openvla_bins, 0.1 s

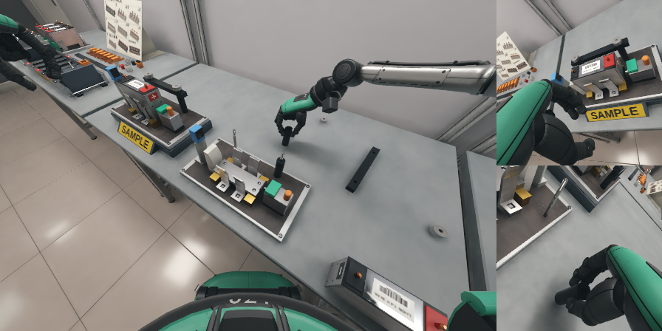R 131 -110 547, 1 61 79, -91 -33 27, 15, tips 16 31 124, 23 59 125, 6 62 125, -9 40 60, -21 39 54. L -436 -184 347, 0 62 79, -17 77 -61, 36, tips 15 -21 124, 24 -72 125, 7 -72 126, -10 -40 66, -22 -39 59. Base. Head 0 45. Camera 435, 0 -61 -79

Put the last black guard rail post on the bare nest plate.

128 124 124 128 128 128 1 127 127 128 128 128 128 128 129 128 128 129 127 128 129 127 128 128 128 128 128 128 97 128 128 128 128 128 128 128 128 128 128 128 128 128 128 128 128 128 128 128 128
